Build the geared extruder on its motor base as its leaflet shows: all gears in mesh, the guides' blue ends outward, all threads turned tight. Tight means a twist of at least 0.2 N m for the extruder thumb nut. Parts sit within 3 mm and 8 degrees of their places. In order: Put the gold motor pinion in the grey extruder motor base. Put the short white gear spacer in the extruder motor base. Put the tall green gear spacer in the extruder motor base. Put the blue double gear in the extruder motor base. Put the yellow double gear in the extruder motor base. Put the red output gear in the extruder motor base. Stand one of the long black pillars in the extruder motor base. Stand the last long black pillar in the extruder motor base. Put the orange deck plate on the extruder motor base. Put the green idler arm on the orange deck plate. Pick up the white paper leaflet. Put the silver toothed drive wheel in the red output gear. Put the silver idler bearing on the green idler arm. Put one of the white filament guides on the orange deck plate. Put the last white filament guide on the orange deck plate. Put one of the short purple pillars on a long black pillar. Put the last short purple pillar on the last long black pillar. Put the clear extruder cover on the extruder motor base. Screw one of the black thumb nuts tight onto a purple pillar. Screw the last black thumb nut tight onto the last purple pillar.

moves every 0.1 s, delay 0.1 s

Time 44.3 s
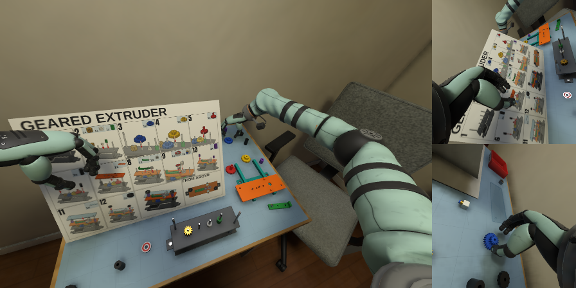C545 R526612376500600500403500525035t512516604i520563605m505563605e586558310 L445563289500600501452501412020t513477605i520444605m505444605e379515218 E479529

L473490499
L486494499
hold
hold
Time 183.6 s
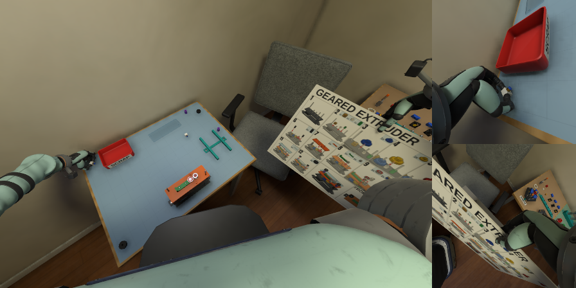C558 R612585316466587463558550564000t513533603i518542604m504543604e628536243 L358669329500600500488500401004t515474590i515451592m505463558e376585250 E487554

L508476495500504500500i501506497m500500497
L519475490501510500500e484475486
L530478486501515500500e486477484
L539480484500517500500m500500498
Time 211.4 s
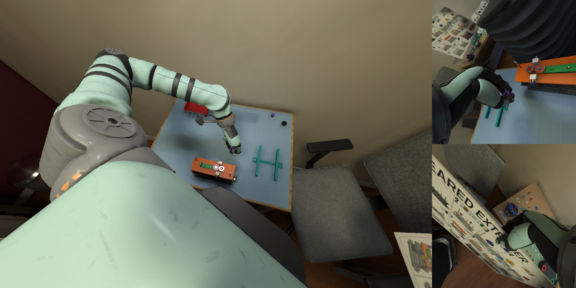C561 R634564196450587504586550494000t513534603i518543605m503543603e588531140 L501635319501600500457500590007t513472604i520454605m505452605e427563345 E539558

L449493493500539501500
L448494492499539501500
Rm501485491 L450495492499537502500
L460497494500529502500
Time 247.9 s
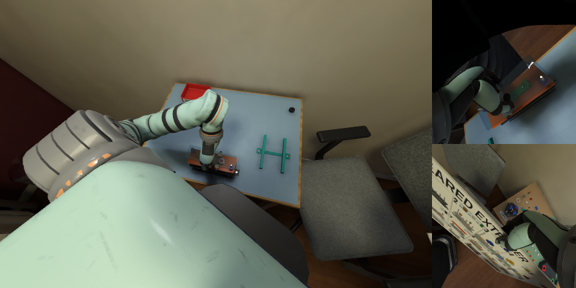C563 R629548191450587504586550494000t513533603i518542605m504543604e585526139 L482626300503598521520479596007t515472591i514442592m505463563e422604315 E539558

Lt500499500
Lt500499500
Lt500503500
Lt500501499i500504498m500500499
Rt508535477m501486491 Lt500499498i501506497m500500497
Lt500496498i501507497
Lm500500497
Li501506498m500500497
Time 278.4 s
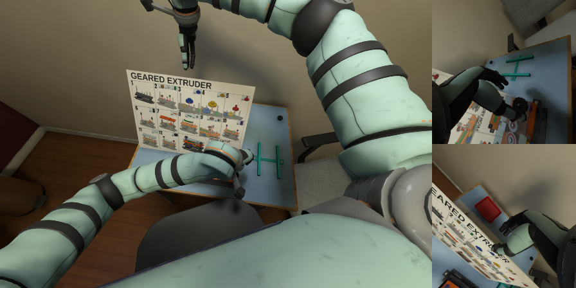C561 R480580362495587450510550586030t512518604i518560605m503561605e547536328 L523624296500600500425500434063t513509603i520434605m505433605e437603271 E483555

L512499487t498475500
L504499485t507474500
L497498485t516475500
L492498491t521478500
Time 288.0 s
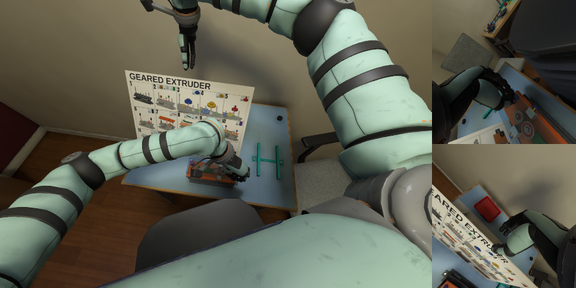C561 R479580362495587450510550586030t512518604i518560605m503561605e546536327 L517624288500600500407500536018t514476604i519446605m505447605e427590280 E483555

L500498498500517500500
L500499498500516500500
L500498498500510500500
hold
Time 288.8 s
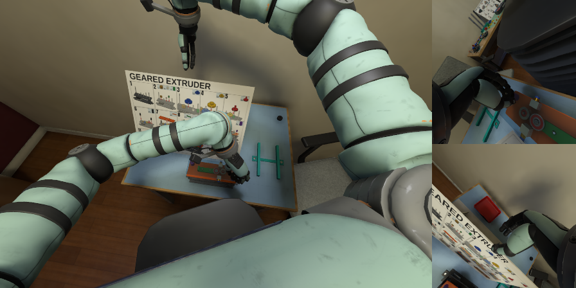C561 R479580362495587450510550586030t512518604i518560605m503561605e546536327 L517624288500600500421500562018t513477604i520446605m505447605e431587283 E483555

L500498498500516500500
L500498498500510500500
hold
Lt495477491
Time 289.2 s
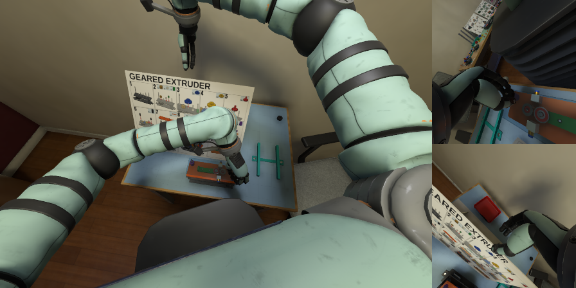C561 R479580362495587450510550586030t512518604i518560605m503561605e546536327 L517624288501600500434501575017t515477604i520446605m505447605e435585284 E483555

hold
L500499498501501501500
L500499498501508501500
L499498498500514500500
L500498498500516500500
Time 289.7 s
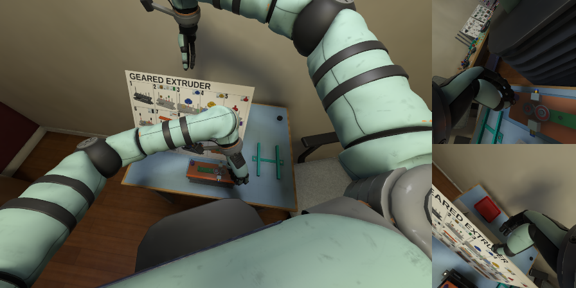C561 R479580362495587450510550586030t512518604i518560605m503561605e546536328 L517624288500600500440500580018t513477604i520447605m505447605e437584285 E483555

L500499498500516501500
L499499498500511501500
hold
hold
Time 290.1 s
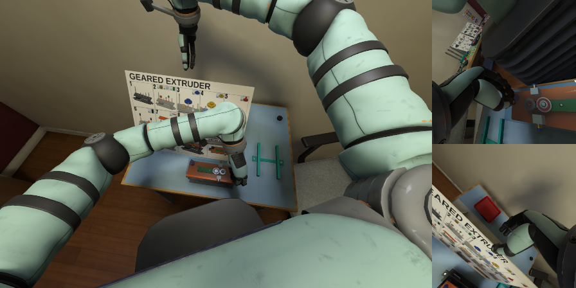C561 R479580362495587450510550586030t512518604i518560605m503561605e546536327 L517624288500600500456500590017t512477604i520447605m505447605e442581286 E483555

hold
Li498509497
L500498499500501500500
L500498498500507500500
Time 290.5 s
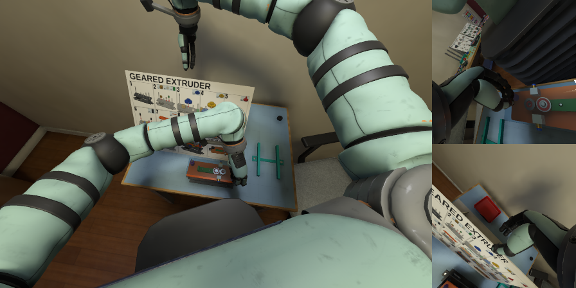C561 R479580362495587450510550586030t512518604i518560605m503561605e546536327 L517624288500600500456500590017t510477604i520447605m505447605e442581286 E483555

L500499498501513500500
L501499498501516500500
L500498498501516500500e514486506
L500498498500510501500
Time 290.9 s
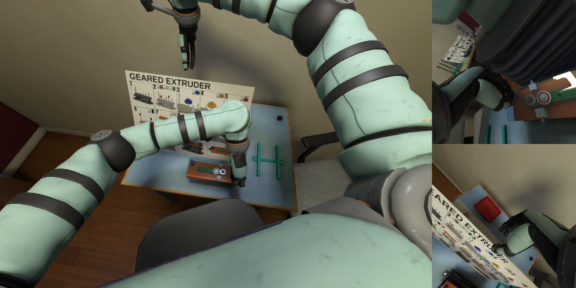C561 R479580362495587450510550586030t512518604i518560605m503561605e546536327 L517624288501600500474500597018t512477604i520447605m505447605e445579287 E483555

L500499498500504501500
hold
hold
L500499498501507500500e506493503
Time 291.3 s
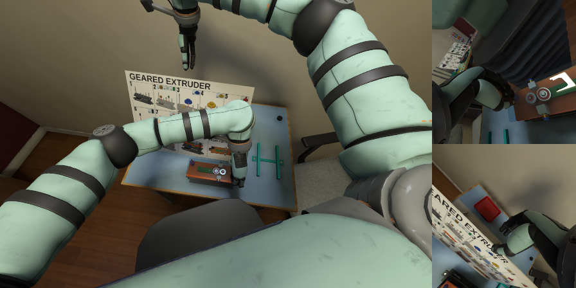C561 R479580362495587450510550586030t512518604i518560605m503561605e546536327 L517624288500600500480500598018t512477604i520447605m505447605e448576288 E483555

L500499498501514500500e512485505
L499499498500517500500e514483505
L499499498500517500500
L499499498501510501500e510491502
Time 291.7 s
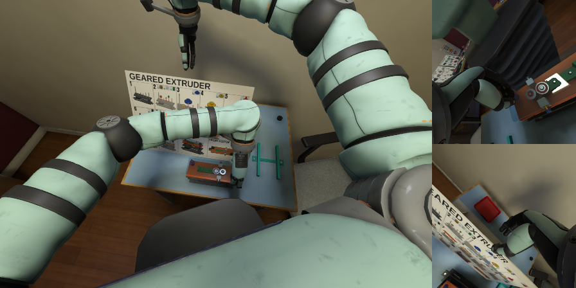C561 R479580362495587450510550586030t512518604i518560605m503561605e546535327 L517624288501600500500500600018t513477604i520447605m505447605e451571290 E483555

hold
L499499498500501500500
hold
L499499498500502500500
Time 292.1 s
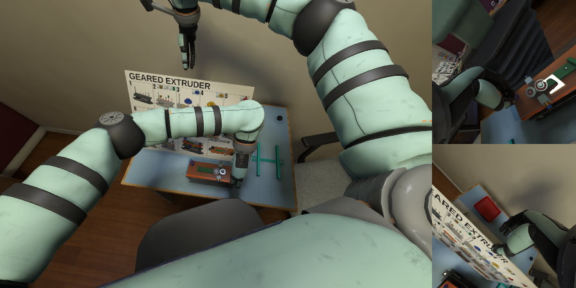C562 R479580362495587450510550586030t512518604i518560605m503561605e546535327 L517624288500600500506500600018t514477604i520447605m505448605e454569290 E483555

L499499498501508500500e507493501
L499499498501514500500
L499498498500517501500t494476491i499511496m500508496e515490499
L499498498500516501500
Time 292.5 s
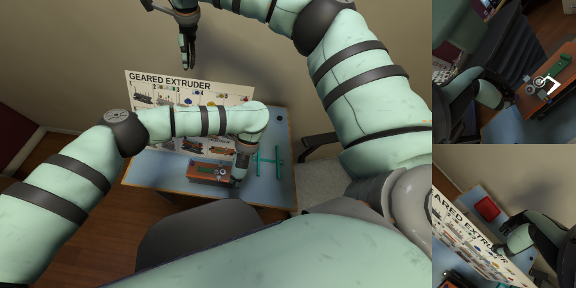C561 R479580362495587450510550586030t512518604i518560605m503561605e546535327 L517624288500600500520500598018t514477604i520447605m505448605e456566290 E483555

L499499498501510500500
L498499498501504500500
Lt501478492m501506498
L497498500t508480494i497513496m500507498
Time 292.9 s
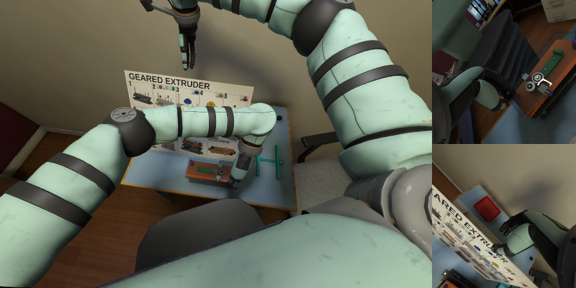C561 R479580362495587450510550586030t512518604i518560605m503561605e545536328 L517624288500600500532500595011t501472602i521447605m505450603e460565290 E483555

Lt508486496i498510497m500505498
L497497500t503495499i499503499m500502499
L497496500t499500500i500499500m500499500
L497496500t499501500i500498500m500498500
L497495500t500501499m500498499
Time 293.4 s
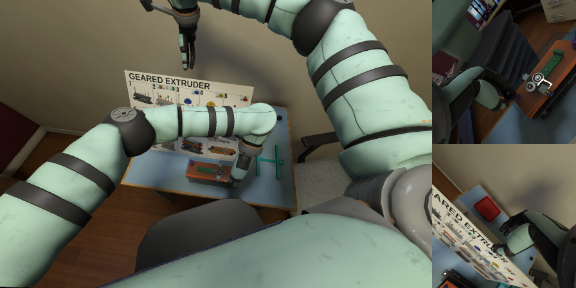C561 R479580362495587450510550586030t512518604i518560605m503561605e545536328 L517624288500600500532500595013t502474603i521447605m505449604e460564290 E483555

L498494500t500502499i500498499m500498499
L499494500t503506500i500494500m500495499
L499495499t507513501i500488500m500487500
L499496499t509512502i499490501m500487501
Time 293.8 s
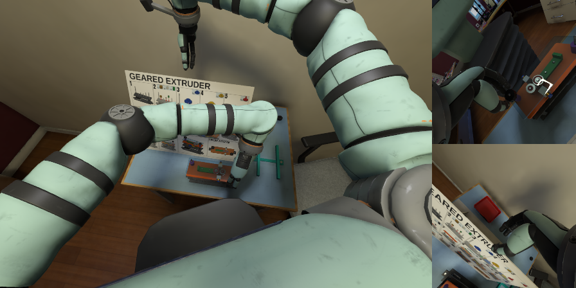C561 R479580362495587450510550586030t512518604i518560605m503561605e545536328 L517622288500600500532500595022t502478602i521442605m505445604e460563291 E483555

Lt508508502m500491501
Lt505503501
L499501499t503501501
L499503498
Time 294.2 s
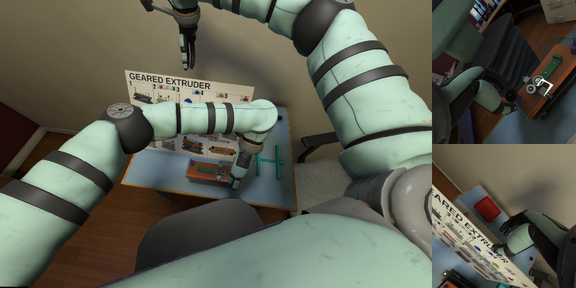C561 R479580362495587450510550586030t512518604i518560605m503561605e545536328 L517621288500600500532500595041t510488604i520434605m505434605e460563291 E483555

L500503498
L500502499t501500500
L499501499
hold
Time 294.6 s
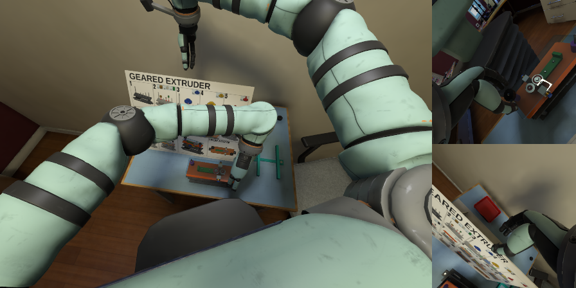C561 R479580362495587450510550586030t512518604i518560605m503561605e545536328 L517623288500600500532500595042t512488605i520434606m505434605e460564290 E483555

hold
hold
Le499510497
Le499520494
Lt500499500i500501500e499522493
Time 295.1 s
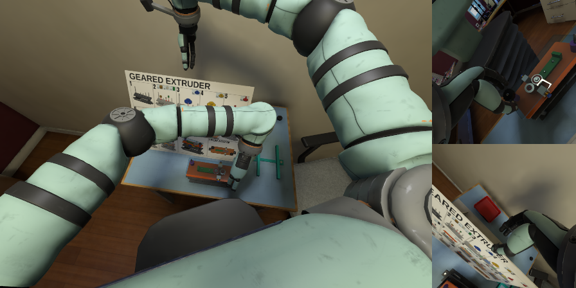C561 R479580362495587450510550586030t512518604i518560605m503561605e545536328 L517624288500600500532500595042t512488605i520434606m505434605e460566290 E483555

L499499499500503500500
L500500499500507500500t501492499i500504499m500503500
L500500499501508500500t500497500i500502500m500502501
L499500498501509500500t500494500i500503500m500502500
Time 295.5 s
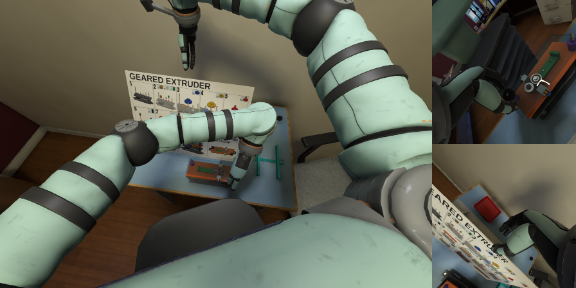C561 R479580362495587450510550586030t512518604i518560605m503561605e545536328 L517624288500600500538500592037t513485604i520436605m505435605e461571288 E483555

L499499498500509500500t501487498i499508499m500507499
L499499499500509500500t500501500i499500500m500501500
L499499499500507500500i500498500
Lt499506501
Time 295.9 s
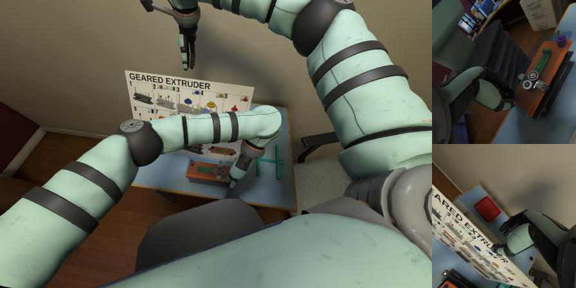C561 R479580362495587450510550586030t512518604i518560605m503561605e545536328 L517624288500600500549500587027t513479604i519441605m505439605e463570287 E483555

hold
hold
Lt500495500i500503500m500503500
Lt500493500i500505500m500505500
Lt500493499
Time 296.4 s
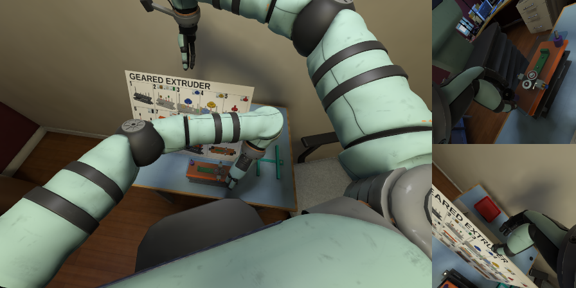C561 R479580362495587450510550586030t512518604i518560605m503561605e545536328 L517624288500600500551500586035t512485605i520437605m505437605e463570287 E483555

Lt500493499i500504500m500505500
Lt500499500i500505500m500505500
Lm500505500
Li500505500m500505500
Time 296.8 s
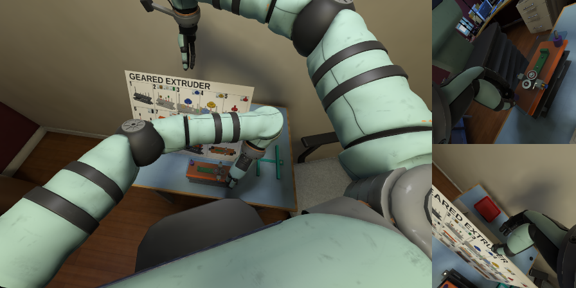C561 R479580362495587450510550586030t512518604i518560605m503561605e545536328 L517624288500600500551500586023t512480605i520444605m505444605e463570287 E483555

Li500505500m500505500
Li500505500m501500500
L500499499500501500500t501492498i500502499m500502498
L500499500500505500500t502483495i499505498m500506497
Lt502475491i498509496m499511495
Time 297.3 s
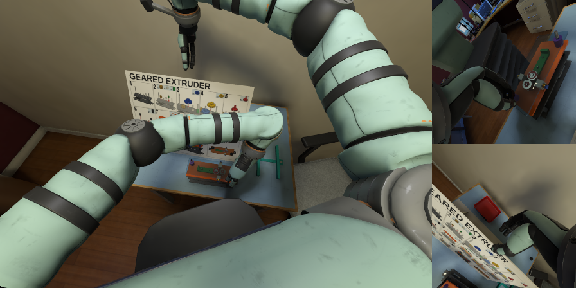C561 R479580362495587450510550586030t512518604i518560605m503561605e545536328 L517624288500600500553500585020t513479605i520447606m505447605e464570287 E483555

Lt502475491i498511496m500512495
L499498498i498512496
Lt502477492m500512495
hold
Lt501482494i499509497m499509496e500496502
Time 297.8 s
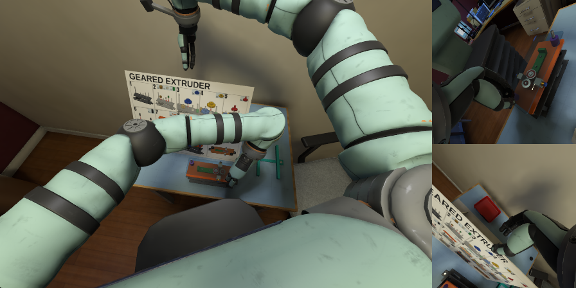C561 R479580362495587450510550586030t512518604i518560605m503561605e545536328 L517624288500600500555500584018t513478604i520447605m506447605e464569287 E483555

L499498499500494500500t500493498i499503499m500503499
L499498499500488500500t500501500i500499500m500499500e494494504
L499498499500486500500t500501500i500498500m500498500e492491505
L499498499500485500500t501501500i500498500m500498500e491492505
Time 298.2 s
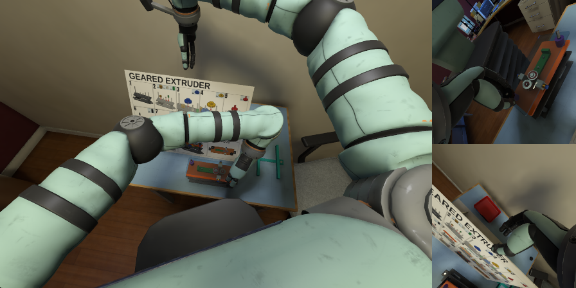C561 R479580362495587450510550586030t512518604i518560605m503561605e545535327 L517624288500600500547500588020t512479604i520446605m506446605e463567288 E483555

L500498499500485500500t501502500i500497500m500498500
L500498499500487500500t501505500i500494500m500494500e490497502
L499498499500492499500t501510500i500489500m500489500
Lt500507500
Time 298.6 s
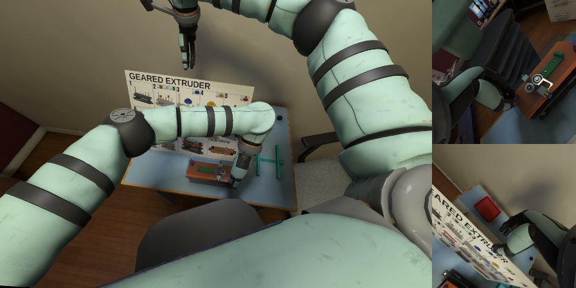C561 R479580362495587450510550586030t512518604i518560605m503561605e545535328 L517624288500600500527500596026t513482604i520443605m506443605e459565290 E483555

Lt500504500
L499498498500499500500e500494502
L500498498500494500500
L500498499500488500500
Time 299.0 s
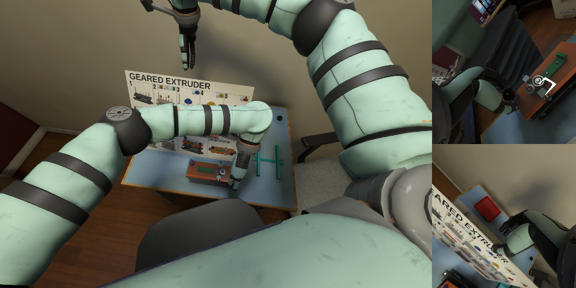C561 R479580362495587450510550586030t512518604i518560605m503561605e545536328 L517624288500600500524500597042t513488605i521434605m506434605e458564291 E483555

L499498499500481500500
L499498499500476500500
L499499499500471500500
L499499499500467500500e469511500
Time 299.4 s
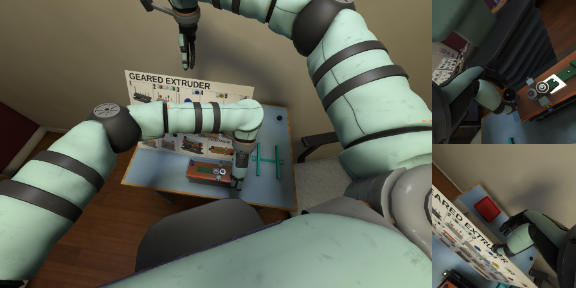C561 R479580362495587450510550586030t512518604i518560605m503561605e545536328 L517623288500600500496500600042t513488605i521433605m506433605e452565292 E483555

L499498499500465500500
L499499499500464499500
L500499499500464499500
L500498499500464500500
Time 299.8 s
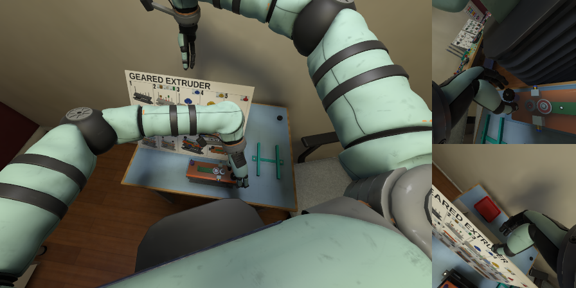C561 R479580362495587450510550586030t512518604i518560605m503561605e546535327 L517623288500600500446500584042t513488605i521433605m506433605e438568292 E483555

L499498499500463500500
L499499499500463499500
L500499499500463499500
L500499499500463500500e487494498
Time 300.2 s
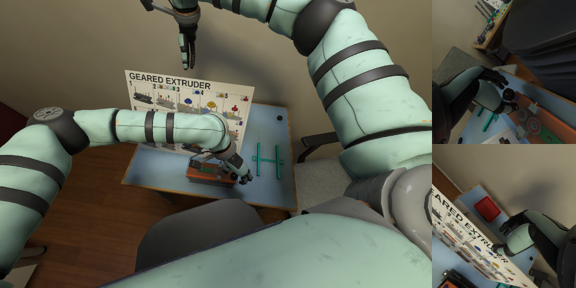C561 R479580362495587450510550586030t512518604i518560605m503561605e546535328 L517623288500600500409500541042t513488605i521433605m506433605e426566291 E483555

L500499499500463500500
L500499499500463500500e493515494
L500499499500464500500
L500498500501466500500
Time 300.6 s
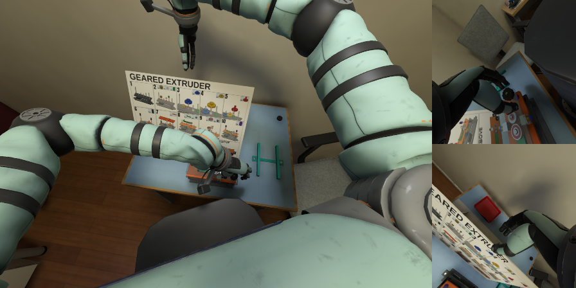C561 R479580362495587450510550586030t512518604i518560605m503561605e546536328 L517624288499600499402499479042t513488605i521433605m506433605e422570289 E483555

L500498500501469500500
L500498499500472499500
L501498499500477499500
L500499499501482500500e510504501
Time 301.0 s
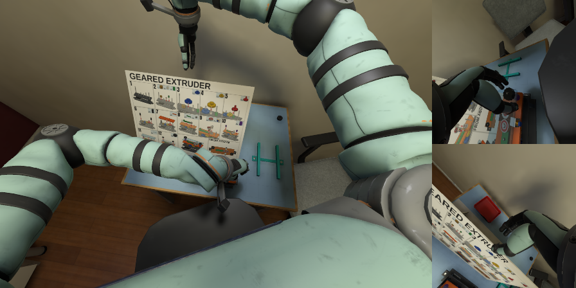C561 R479580362495587450510550586030t512518604i518560605m503561605e546536328 L517623288500600499421500438042t513488605i521433605m506433605e426577287 E483555

L500499499501490500500
hold
hold
hold
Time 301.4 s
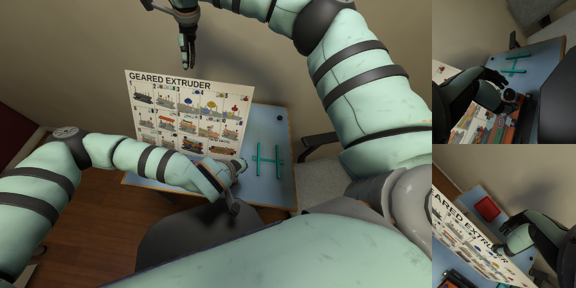C561 R479580362495587450510550586030t512518604i518560605m503561605e546535328 L517623289501600500430501429042t513488605i521433605m506433605e427577287 E483555

hold
hold
L500500498
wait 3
L499499499500504501500t500498500i499501500m500501500
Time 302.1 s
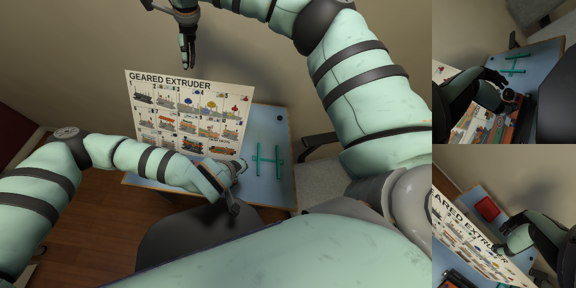C561 R479580362495587450510550586030t512518604i518560605m503561605e546535328 L517624288500600500430501429042t513488605i521433605m506433605e427577287 E483555

L500499499500508500500t500492499i499504500m500504499
L500499499500509500500t500497500i500502500m500502500
L499500499500509500500t500494500i500503500m500503500
L500500499500508500500t501486498i500507499m499507499
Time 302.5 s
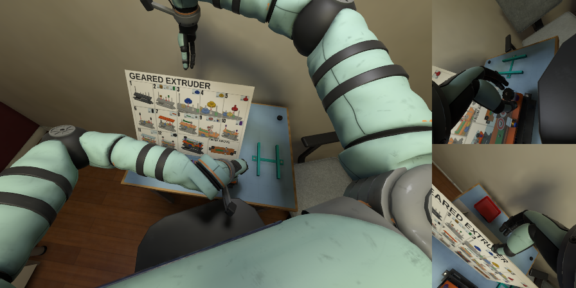C561 R479580362495587450510550586030t512518604i518560605m503561605e546535328 L517624288500600500423500436035t513484604i520436605m506436605e426576288 E483555

L500499499500508500500t500501500i500501500m500501500
hold
Lt499508501
Lt500504500
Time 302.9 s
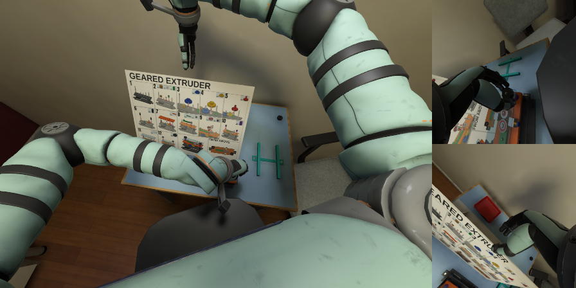C561 R479580362495587450510550586030t512518604i518560605m503561605e546535328 L517624288500600500417500445030t513481604i520438605m505438605e425574288 E483555

hold
L500498499500501500500t500496500i500503500m500502500
Lt500495500i500505500m500504500
L501499499500500500500m500505500
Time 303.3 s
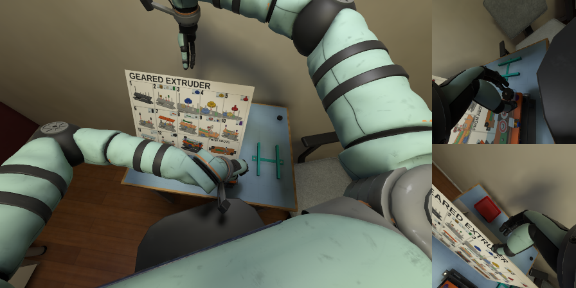C561 R479580362495587450510550586030t512518604i518560605m503561605e546535328 L517624288500600500416500445033t513483604i520438605m506438605e424574288 E483555

Lt500496500i500505500m500505500
Lt500496500i500505500m500505500
L500498499t500496500i500505500m500505500
Lt500501500i500505500m500505500
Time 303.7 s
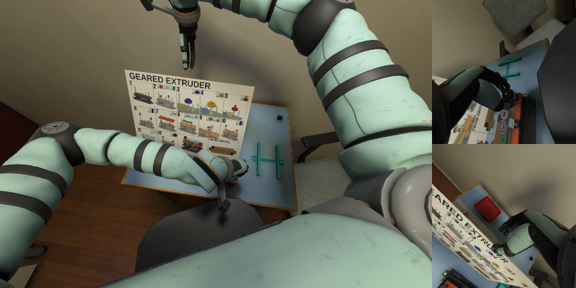C561 R479580362495587450510550586030t512518604i518560605m503561605e546535328 L517624288500600500417500445023t513479605i520444605m506444605e425574288 E483555

Lt500499500i500501500m499500500
Lt501490497i499504498m500503498
Lt502480494i498508497m499507496
Lt502474491i498511496m500511495
Lt502476492
L500498500500501500500
L500498500500506500500i498511496
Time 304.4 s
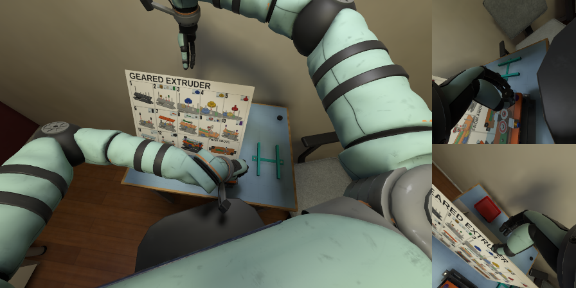C561 R479580362495587450510550586030t512518604i518560605m503561605e546535328 L517624288500600500416500445018t512477604i520447605m506446604e425574288 E483555

L500498499500512500500
L500498499500515500500
L500498499500515500500
L500498499500515500500
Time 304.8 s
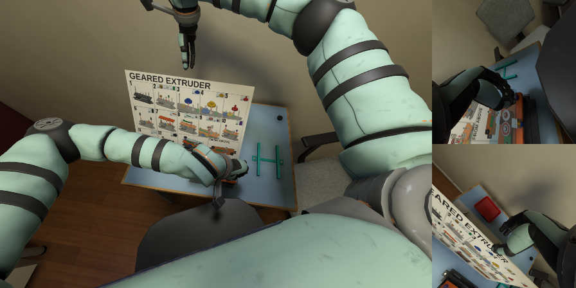C561 R479580362495587450510550586030t512518604i518560605m503561605e546535328 L517624288500600500409500459018t515477604i519446605m506446604e423571289 E483555

L501498498500514500500
L501498498500508500500t497477491m499508497
L500498498500503499500
hold
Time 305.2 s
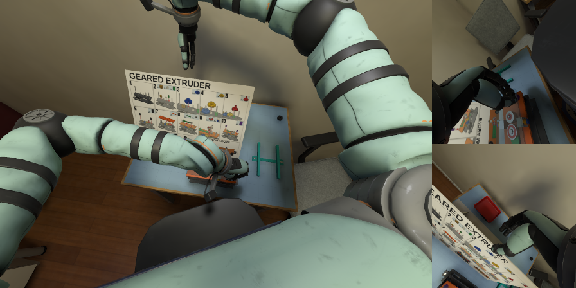C562 R479580362495587450510550586030t512518604i518560605m503561605e546535327 L517624288500600500403500476017t518477604i519446605m505448604e423567290 E483555

Lt494477491i499512496
L501499498500501500500
L501499498500506501500
L501498498500511501500
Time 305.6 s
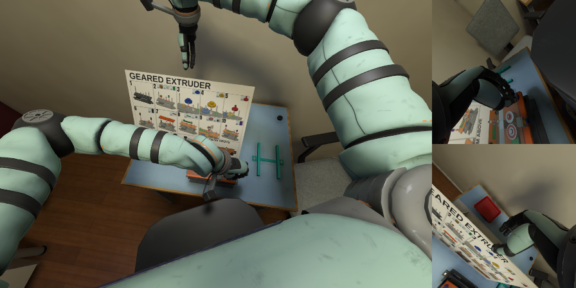C561 R479580362495587450510550586030t512518604i518560605m503561605e546535328 L517624289501600500403501477017t517476604i519446605m504447604e422567290 E483555

L501498498500514500500t493478492m501508497e502485504
L501499498500513499500
L500499499500508500500
L500498500t491478491i499509497
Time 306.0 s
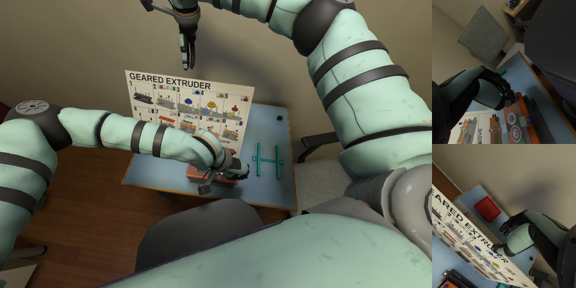C561 R479580362495587450510550586030t512518604i518560605m503561605e546536328 L517624288500600500400500495017t517476604i519448605m504447605e423563291 E483555

hold
hold
L500499500500508500500
L500499500500515500500
